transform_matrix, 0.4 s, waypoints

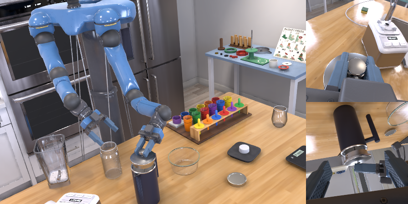R 602 389 288, 13 73 -67, -96 27 12, 94. L 663 566 262, 92 -19 -34, -20 -98 0, 31. Base. Camera 1701 1037 1049, -84 -32 -44, -30 95 -11
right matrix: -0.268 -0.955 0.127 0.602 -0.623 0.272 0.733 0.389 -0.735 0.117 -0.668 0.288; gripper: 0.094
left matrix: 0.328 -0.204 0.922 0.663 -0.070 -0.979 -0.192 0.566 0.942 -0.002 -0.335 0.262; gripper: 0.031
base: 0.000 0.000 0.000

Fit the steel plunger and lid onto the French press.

right matrix: -0.269 -0.955 0.126 0.603 -0.625 0.272 0.732 0.390 -0.733 0.118 -0.670 0.287
left matrix: 0.348 -0.005 0.937 0.667 0.001 -1.000 -0.005 0.567 0.937 0.003 -0.348 0.254; gripper: 0.010
base: 0.000 0.000 -0.001
